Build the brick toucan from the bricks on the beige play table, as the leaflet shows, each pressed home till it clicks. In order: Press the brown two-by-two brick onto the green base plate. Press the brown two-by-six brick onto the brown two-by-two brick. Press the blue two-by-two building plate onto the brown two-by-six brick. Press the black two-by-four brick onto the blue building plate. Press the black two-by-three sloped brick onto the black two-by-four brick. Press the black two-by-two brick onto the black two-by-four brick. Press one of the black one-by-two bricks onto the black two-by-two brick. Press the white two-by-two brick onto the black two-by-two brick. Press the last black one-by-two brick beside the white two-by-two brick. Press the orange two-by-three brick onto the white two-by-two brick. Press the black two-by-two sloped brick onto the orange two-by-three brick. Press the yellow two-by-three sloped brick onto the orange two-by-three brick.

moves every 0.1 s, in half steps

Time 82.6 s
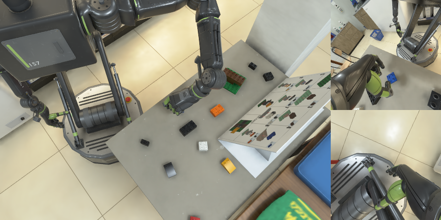C566 R348812373575563521449574457096t515488623i521606624m504606625r487607622l472604602e313697406 L508714345499600500598500520026t516482606i516424607m506457574r490460566l478461560e525640415

hold
L498498498
L498500498
L502508496
L507520495500502498500
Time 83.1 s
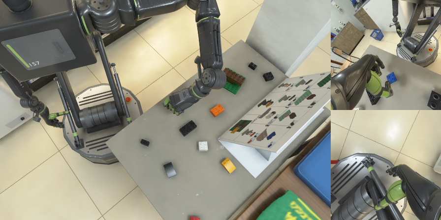C566 R348812373575563521449574457096t515488623i521606624m504606625r487607622l472604602e313697406 L508715345499600500598500520026t516482606i516424607m506457574r490460566l478461560e525640414

L505530495
L502534496
L498530498
L498522498
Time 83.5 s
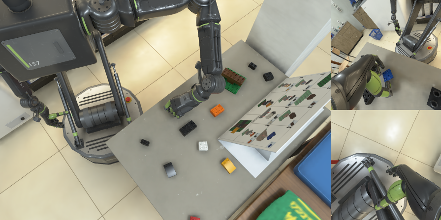C566 R348812373575563521449574457096t515488623i521606624m504606625r487607622l472604602e313697406 L509721344500600500598500519026t516482606i516424607m506457574r490460566l478461560e526641411

L500514498
L500510498
hold
Li499500501
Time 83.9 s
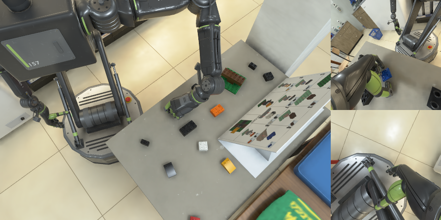C566 R348812373575563521449574457096t515488623i521606624m504606625r487607622l472604602e313697406 L509724344500600500598500519026t516482606i517424607m506457574r490460566l478461560e526641410

Lt500496500i500504501
hold
Lt501496500
Li501504501
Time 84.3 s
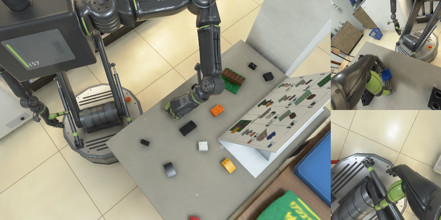C566 R348812373575563521449574457096t515488623i521606624m504606625r487607622l472604602e313697406 L508724344500600500598500519021t516478606i517427607m506457574r490460566l478461560e526641410

Li500504501
Lt500502500i500504501
Lt499504500i500504501
Li500504501
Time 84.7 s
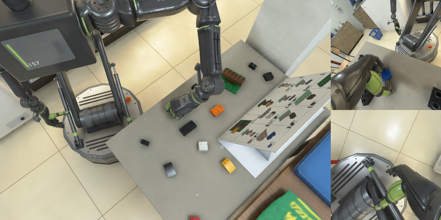C566 R348812373575563521449574457096t515488623i521606624m504606625r487607622l472604602e313697406 L509724344500600500598500519020t516480606i517432607m506457574r490460566l478461560e526641410

Lt500502501i500504501
Lt500502501i500504501
Li500504501
Li500504501
Lt500498500i500501500l501500499
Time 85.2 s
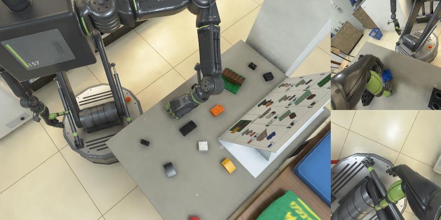C566 R348812373575563521449574457096t515488623i521606624m504606625r487607622l472604602e313697406 L508724344500600500598500519019t516481606i518437607m506457574r490460566l478461560e526641410

Lt501494499i501503499m500500498r500500497l501500498
Lt501491498i501506497m500500497l501500497
Li501508497m500500497r500500497
Lt500494498m500500497r500500497l501500497
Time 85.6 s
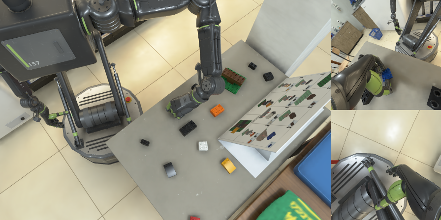C566 R348812373575563521449574457096t515488623i521606624m504606625r487607622l472604602e313697406 L509724344500600500598500519016t517477607i517434607m506457571r490460563l479461557e526641410

Lm500500497r500500497
Lm500500497r500500497l500500498
Lm500500497r500500497l500500498
hold
Lm500500497r500499497l500499498
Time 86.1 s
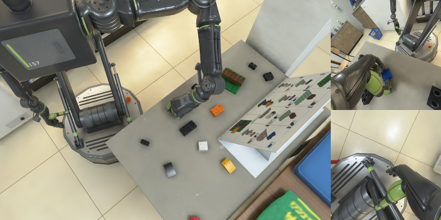C566 R348812373575563521449574457096t515488623i521606624m504606625r487607622l472604602e313697406 L509723344500600500598500519016t517476607i517434607m506456567r490460559l479461554e526641410

hold
L498502500m500500497l500499498
L498492500
L498484498m500499498r499499499l500499499
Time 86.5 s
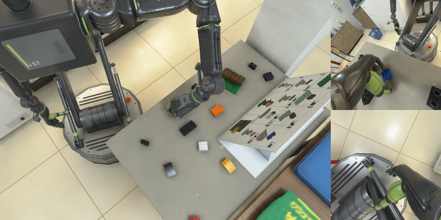C566 R348812373575563521449574457096t515488623i521606624m504606625r487607622l472604602e313697406 L509723344500600500598500519016t517476607i517434608m506456564r490459557l479460552e526641411

L498478498
L498476498
L498474498i502510495m500499500r500498499l500499500
L500464500500498500500
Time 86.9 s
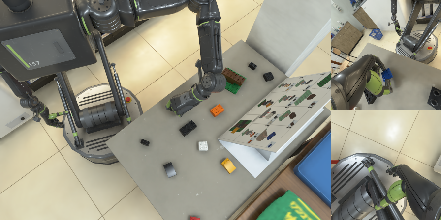C566 R348812373575563521449574457096t515488623i521606624m504606625r487607622l472604602e313697406 L509718344500600500598500519017t517476607i517434608m506455562r490458556l478459551e525640412

L504450501500494500500
L521440511500484500500
L547438526500476500500
L570448539500472500500e479498556
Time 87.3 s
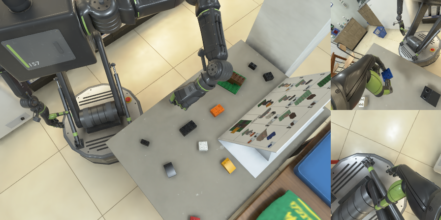C566 R348812373575563521449574457096t515488623i521606624m504606625r487607622l472604602e313697406 L514706347501600499595499530017t517476607i518434608m506455563r490457556l478458551e523638421

L581466545502470502500e479502550
L587480547502470502500e485500538
L590490550500470500500e486498528
L590496550500472498500e491500521
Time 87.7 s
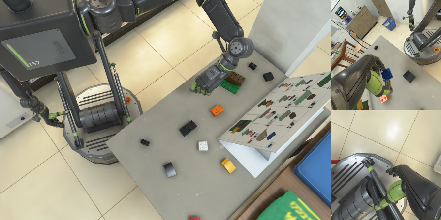C566 R348812373575563521449574457096t515488623i521606624m504606625r487607622l472604602e313697406 L533701358500600499586501551017t517476607i518434608m506455563r490457556l478458551e519638429

L588498550502472498500
L588500550502470498500
L588504550502470498500
L583504547500472500500
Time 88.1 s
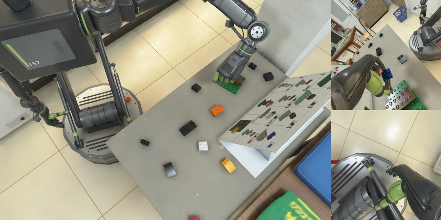C566 R348812373575563521449574457096t515488623i521606624m504606625r487607622l472604602e313697406 L553701370500600500572500569017t517476607i518434608m506455563r490457556l478458551e518638430

L572506539500476500500
L553512529502482498500
L532518516502488498500
L515516506t498495497
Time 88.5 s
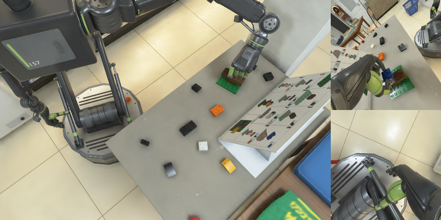C566 R348812373575563521449574457096t515488623i521606624m504606625r487607622l472604602e313697406 L566704377500600500562500579017t517476607i518434608m506455563r490457556l478458551e520639427

L504508501
L500500498500500498500
hold
hold
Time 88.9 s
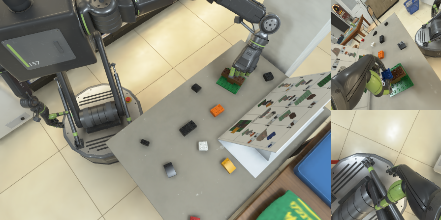C566 R348812373575563521449574457096t515488623i521606624m504606625r487607622l472604602e313697406 L566705377500600500561500579017t516476607i518434608m506455563r490457556l478458551e520639426

L498506500509500505500
L498512500515500510500
L498514500511500507500
L500510498
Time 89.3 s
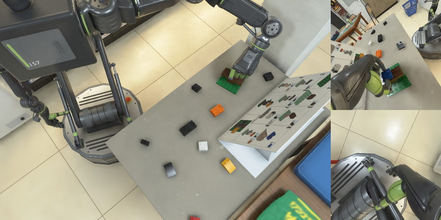C566 R348812373575563521449574457096t515488623i521606624m504606625r487607622l472604602e313697406 L566708378496600507561497579017t516476607i518434608m506455563r490457556l478458551e522639422

L498506498
L498504498
hold
hold
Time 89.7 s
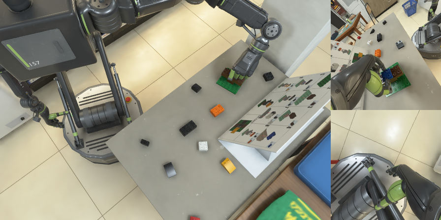C566 R348812373575563521449574457096t515488623i521606624m504606625r487607622l472604602e313697406 L566709378495600507561497579017t516476607i518434608m506455563r490457556l478458551e522639421

hold
L498500498
hold
L499500496
L499500496
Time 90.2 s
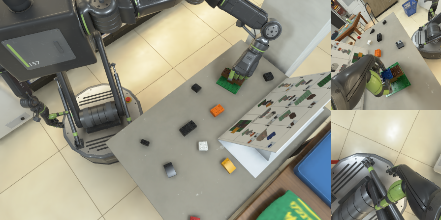C566 R348812373575563521449574457096t515488623i521606624m504606625r487607622l472604602e313697406 L566709378496600507561497579017t516476607i518434608m506455563r490457556l478458551e522639421

L499502496
hold
L501500496
L501502496
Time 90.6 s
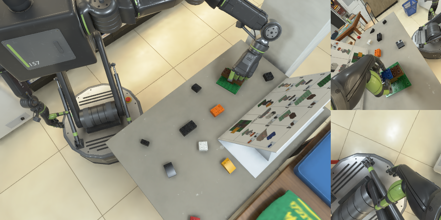C566 R348812373575563521449574457096t515488623i521606624m504606625r487607622l472604602e313697406 L566710377496600507561497579017t516476607i518434608m506455563r490457556l478458551e523640421

hold
L498502498
L499502496
hold
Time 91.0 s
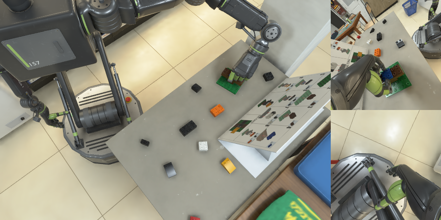C566 R348812373575563521449574457096t515488623i521606624m504606625r487607622l472604602e313697406 L566711377496600507561497579017t516476607i518434608m506455563r490457556l478458551e523640420

L498498498
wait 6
L500498498
L500498500
hold
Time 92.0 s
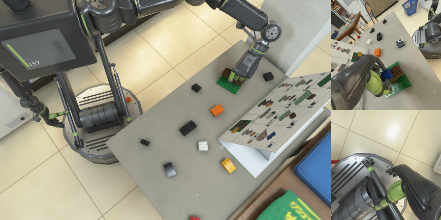C566 R348812373575563521449574457096t515488623i521606624m504606625r487607622l472604602e313697406 L567711377496600507561497579017t516476607i518434608m506455563r490457556l478458551e523640420

L496498499
L494498499
L497500496
L499500492
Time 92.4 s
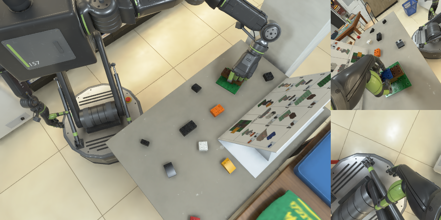C566 R348812373575563521449574457096t515488623i521606624m504606625r487607622l472604602e313697406 L566711377496600507561497579017t516476607i518434608m506455563r490457556l478458551e523640420

L503500494t499495496i501509496
L504500499
hold
L498500500
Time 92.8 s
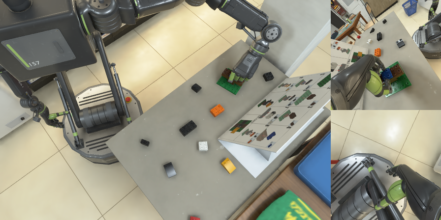C566 R348812373575563521449574457096t515488623i521606624m504606625r487607622l472604602e313697406 L567711377496600507561497579017t516476607i517434608m506455563r490457556l478458551e523640419

L496500499
L496502499
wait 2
L498500498t499497498i501508498
L498498498t500499499i501503499
L500496498t500501500i500499500
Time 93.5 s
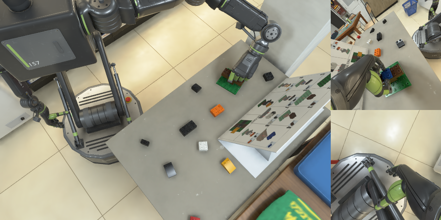C566 R348812373575563521449574457096t515488623i521606624m504606625r487607622l472604602e313697406 L566711377496600507561497579017t516476607i517433608m506455563r490457556l478458551e523640420

L498492498t500504501i500497500
L496484498497502492500t499505500i499495500
L496476498496502483500i499495500m500500501
L496482498498500486500t500500499m500501505r500501502l500500503
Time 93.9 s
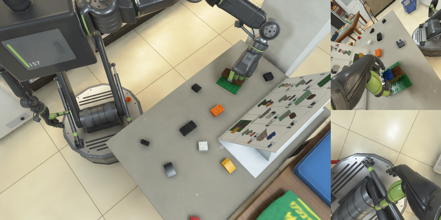C566 R348812373575563521449574457096t515488623i521606624m504606625r487607622l472604602e313697406 L566708377502600506562494578024t515480607i517429608m506455563r490457556l478458551e521639425

L496492498m500501506r500502506l501502505
Lt501499500m500500506r500502504l501503506
Lt502494500i501506500m500501507r500502508l501502506
Lt502488500i502512500
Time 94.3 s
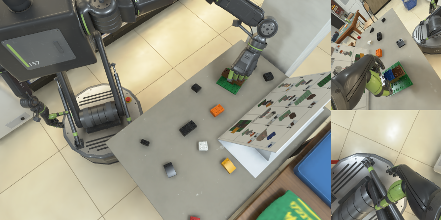C566 R348812373575563521449574457096t515488623i521606624m504606625r487607622l472604602e313697406 L566708377504600506561493579021t516478607i517429608m506456571r490459562l479461558e520639426

Lt501489500
Lt500500499i500501499r500500501
Lt500504500i500502500
Lt500501500i500502500
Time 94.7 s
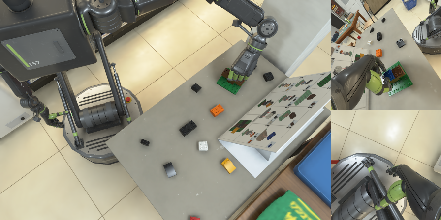C566 R348812373575563521449574457096t515488623i521606624m504606625r487607622l472604602e313697406 L566708377504600505561493579010t517472606i518437608m506457574r490460566l479461560e520639426

L500498498t500500499i501506498m500500499r500500499l500500499
Lt500498500i500501500m500500501r500499500l501500500
Lt500498500i500501500m500500501r500499500l501500500
Lt500495499i500503499m500500499r500500498l500500499
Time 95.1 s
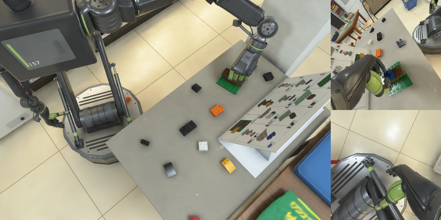C566 R348812373575563521449574457096t515488623i521606624m504606625r487607622l472604602e313697406 L566708377504600505561493579007t517470606i518440608m506457574r490459566l479461560e520639426

Lt500499500i500501500m500499500r500501500l499500500
Lt500496499i500502499m500500499r500500499l500500499
L498500498t500499501i499497501m500500501r500500501l500500501
L498504498
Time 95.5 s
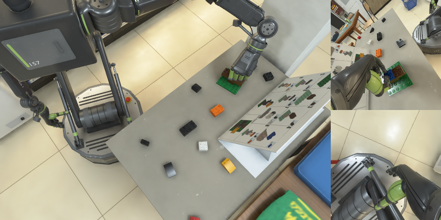C566 R348812373575563521449574457096t515488623i521606624m504606625r487607622l472604602e313697406 L566708377504600505561493579002t517466606i518441607m506457573r490460565l479461559e520639426

L498510498
L500518500i500499500
L500524502
L498520502
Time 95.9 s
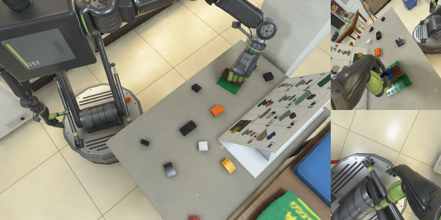C566 R348812373575563521449574457096t515488623i521606624m504606625r487607622l472604602e313697406 L566710377504600505561493579003t517466605i518439608m506457574r490460566l478461560e521639425

hold
L498516500t501502503
Lt501499502i500502500m500500499r500500499l501500499
L498514500t501498501i500503499m500500498r500500498l501500498
L500504500t501500502i500501500r500500499
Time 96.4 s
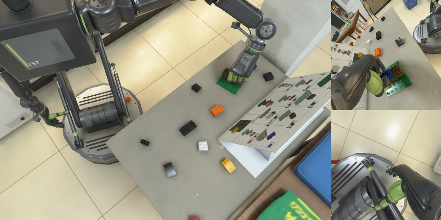C566 R348812373575563521449574457096t515488623i521606624m504606625r487607622l472604602e313697406 L566710377504600505561493579002t517465603i518440606m506457573r490460564l479461558e521639425

L500494500t500505503i499496501m499500500r500500501l500500501
L500488502495500505500t500509503i499493501m500500502
L500482502489500509500
L498474500491500505500t500505500
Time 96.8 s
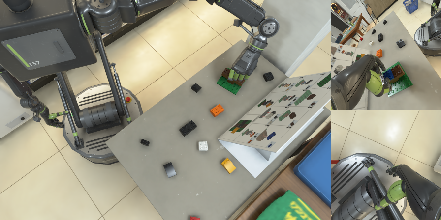C566 R348812373575563521449574457096t515488623i521606624m504606625r487607622l472604602e313697406 L567708377500600500562499579013t517473606i517433608m506457574r490460566l479461560e521639425

L498466498t500502500
L498460498
L498458498
L498472498
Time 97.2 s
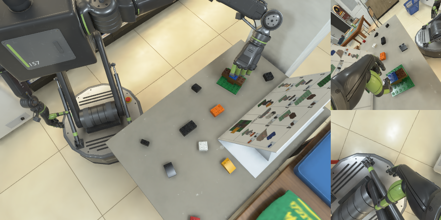C566 R348812373575563521449574457096t515488623i521606624m504606625r487607622l472604602e313697406 L566700377500600500561500579014t517474606i517433608m506457574r490460566l479461560e520638427

hold
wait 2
Li500499500
Lt500502504i500496506m499500504
Lt501512514i500484515m499498521
